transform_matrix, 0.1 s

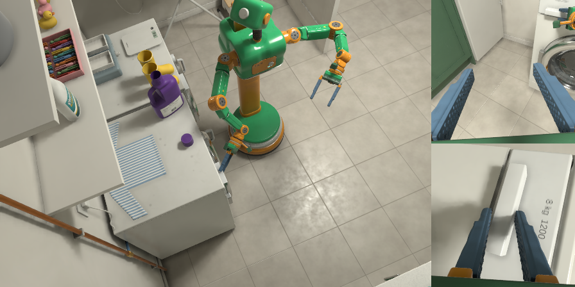R 482 -400 757, 57 -76 -33, 20 -27 94, 30. L 429 156 944, 52 -74 -41, -82 -58 0, 76. Camera 1146 -491 2366, -45 6 -89, 37 92 -12
right matrix: 0.801 0.197 0.565 0.482 0.599 -0.266 -0.755 -0.400 0.002 0.944 -0.331 0.757; gripper: 0.030
left matrix: 0.242 -0.817 0.523 0.429 -0.336 -0.577 -0.745 0.156 0.910 0.005 -0.414 0.944; gripper: 0.076

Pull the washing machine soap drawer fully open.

right matrix: 0.800 0.207 0.563 0.483 0.600 -0.270 -0.753 -0.391 -0.004 0.940 -0.341 0.755; gripper: 0.024
left matrix: 0.242 -0.817 0.523 0.429 -0.336 -0.576 -0.745 0.155 0.910 0.005 -0.415 0.944
